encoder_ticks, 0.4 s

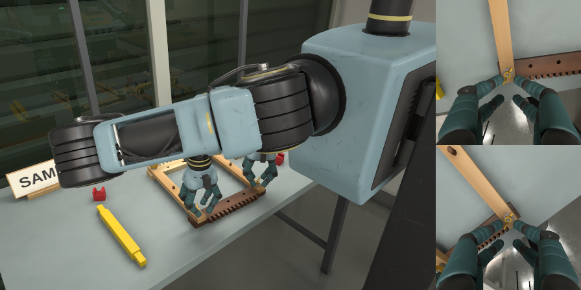R joints 47 32 -81 115 -130 91 31, 336 -61 70, 1 1 -100, -67 -74 -1, 15, tips 19 -16 131, 19 15 131, -19 15 131, -19 -16 131. L joints 69 49 -102 120 -117 74 -26, 350 148 71, 0 0 -100, -22 -97 0, 15, tips 18 16 131, 19 -15 131, -19 -15 131, -19 15 131. Torso joints 801. Base. Camera -173 542 641, 65 -57 -50, -65 -76 1
2577,2411,1130,3351,573,3081,2404,15,19,-16,131,19,15,131,-19,15,131,-19,-16,131,2828,2600,888,3411,712,2885,1751,15,18,16,131,19,-15,131,-19,-15,131,-19,15,131,801,0,0,2048

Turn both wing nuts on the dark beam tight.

2689,2469,1016,3383,641,3000,1722,14,18,-15,131,19,15,131,-19,15,132,-19,-15,131,2751,2558,978,3381,690,2942,2465,15,19,15,131,19,-16,131,-19,-15,131,-19,15,131,801,0,0,2048
